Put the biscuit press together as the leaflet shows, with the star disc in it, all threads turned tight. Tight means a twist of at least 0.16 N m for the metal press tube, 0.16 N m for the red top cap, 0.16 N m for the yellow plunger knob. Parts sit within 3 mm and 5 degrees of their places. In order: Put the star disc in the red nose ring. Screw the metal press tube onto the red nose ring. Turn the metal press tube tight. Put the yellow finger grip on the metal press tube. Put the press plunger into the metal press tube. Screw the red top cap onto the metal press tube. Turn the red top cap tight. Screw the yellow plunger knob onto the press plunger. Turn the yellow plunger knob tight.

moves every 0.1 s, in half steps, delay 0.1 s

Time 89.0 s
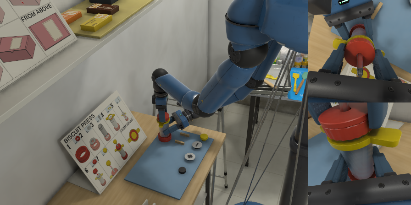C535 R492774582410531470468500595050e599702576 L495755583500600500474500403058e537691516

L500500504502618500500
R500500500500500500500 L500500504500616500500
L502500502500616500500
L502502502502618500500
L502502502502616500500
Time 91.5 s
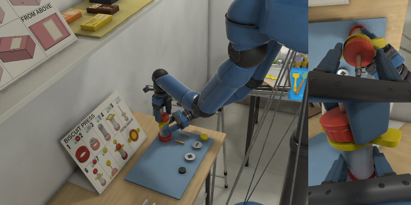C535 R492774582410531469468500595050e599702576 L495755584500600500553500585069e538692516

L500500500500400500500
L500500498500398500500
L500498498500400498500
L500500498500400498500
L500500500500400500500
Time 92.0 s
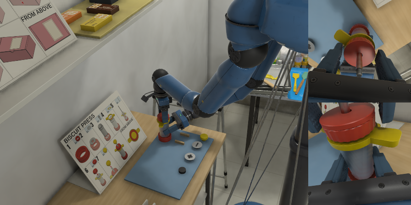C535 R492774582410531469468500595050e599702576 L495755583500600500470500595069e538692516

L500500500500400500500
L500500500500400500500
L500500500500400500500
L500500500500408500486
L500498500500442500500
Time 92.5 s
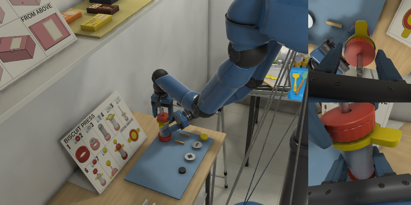C535 R492774582410531469468500595050e599702576 L495755583500600500404500530069e538692516

hold
hold
hold
hold
L500500500500508500500
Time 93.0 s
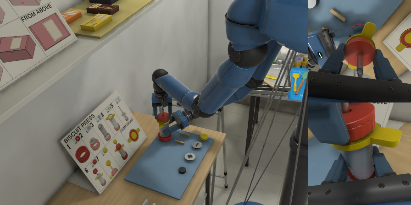C535 R492774582410531469468500595050e599702576 L495755583500600500400500504059e538692516

L500500500500546500496
L500500500500588500500
L500500500500606500500
L500500500500610500500
L500500500500610500500
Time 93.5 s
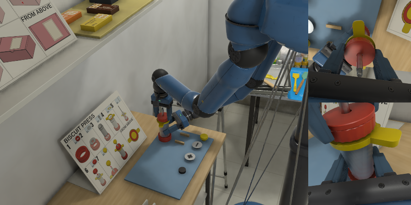C535 R492774582410531470468500595050e599702576 L495755583500600500424500565058e537692516

L500500500500608500500
L500500500500602502500
L500500500500594502500
L500500500500592500500
L500500500500592500500
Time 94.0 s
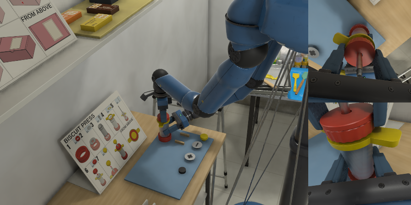C535 R492774582410531470468500595050e599702576 L495755583500600500511500599058e537692516

L500500500500592500500
R500500498 L502500500500588500500
L500500502500556500500
L500500502500522500495
hold
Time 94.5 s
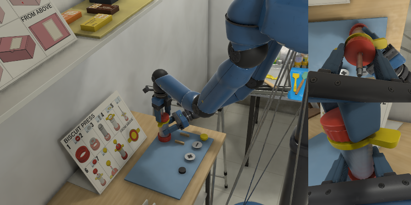C535 R492774582409530471470500595049e599702576 L495755583500600500569500572059e537691516

hold
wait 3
R500500498500496500527 L502500502502502500510
hold
hold
hold
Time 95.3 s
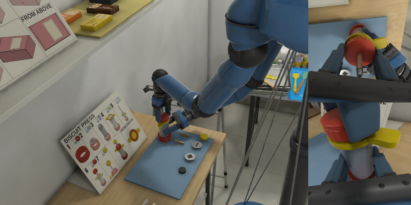C535 R492774582409530471469500595049e599702576 L495755583500600500570500571059e538692516

L500500500
L500500498500502500500
R512496504 L500488496500494500500
R530488509500498500500 L502468494500482500500
R553478516500498502500 L511458480500468500500
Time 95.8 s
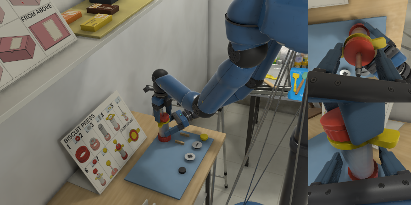C535 R493773583410531469468501595076e602703575 L495753583500600500568500573069e538692515

R577468527500496506500 L526460459500452500500
R577458529498496508460 L539478435500442500487
R553450524496496512500 L551502416500438500500
R523434515493496518500 L563524418498428498500
R498410504491494526500 L574538441498414498500
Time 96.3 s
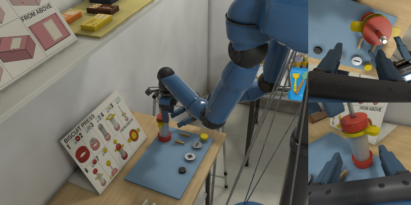C535 R510762590409523465464500593076e617705569 L505748568499600501524499597057e549701498

R482414497491492524500 L581546471500406500500
R476444493493494516500 L582548501500406500500
R476470491496496510500 L579546521500406498500
R486486495 L579546535500406498500
L578548541500406498500
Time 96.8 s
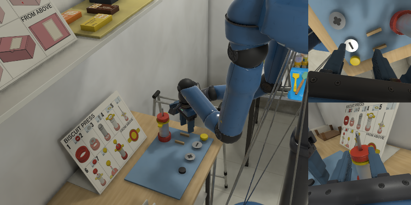C535 R506747588409508460460500592036e616705570 L525759564500600500447499585056e556704491

L576550541500406498500
L569552537500410500500
L545546526500432500500
L523534515502456498500
L510518506502478498500
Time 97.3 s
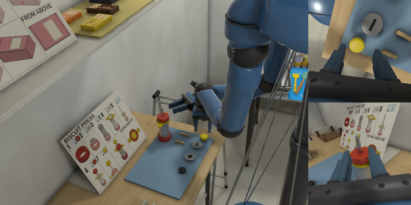C535 R505746588409507460460500592036e616705570 L543773574499600499402499519056e559702497

hold
hold
hold
R478502489 L500518500
R457504478 L498536500
